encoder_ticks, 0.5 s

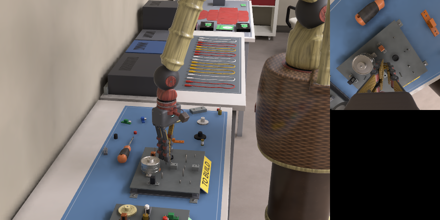R joints -39 34 40 86 0 19 63, 444 339 62, 0 0 -100, -40 -91 0, 8. Torso joints 433. Base. Camera -22 1661 847, 31 -86 -41, -94 -34 0
1601,2440,2502,3031,2048,2264,2765,8,433,0,0,2048

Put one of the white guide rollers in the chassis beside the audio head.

1600,2462,2507,3016,2046,2252,2769,0,433,0,0,2048
